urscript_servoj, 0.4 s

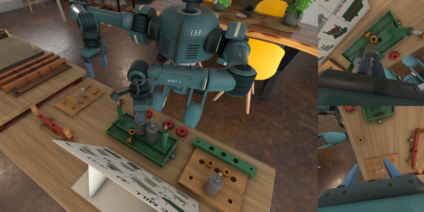R joints 119 77 -102 128 -75 98 -29, 331 -305 1015, 1 0 -100, 99 -16 1, 70. L joints 96 8 -93 83 97 -89 13, 457 -31 957, 0 -1 -100, -88 -47 1, 16. Torso joints 358. Base. Camera 846 181 1475, -66 -24 -72, -38 92 5
servoj([2.0834, 1.3387, -1.7872, 2.2418, -1.3126, 1.7142, -0.5056]) # right
rq_move(92) # right
servoj([1.6829, 0.1443, -1.6147, 1.4495, 1.6894, -1.5517, 0.2212]) # left
rq_move(218) # left
set_torso([0.358])
set_base([0.000, 0.000, 0.0000])

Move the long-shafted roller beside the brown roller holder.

servoj([2.0835, 1.3407, -1.7872, 2.2445, -1.3132, 1.7139, -0.5048]) # right
servoj([1.7676, 0.1363, -1.5788, 1.4163, 1.7585, -1.6161, 0.1937]) # left
rq_move(255) # left
set_base([0.000, 0.000, -0.0001])
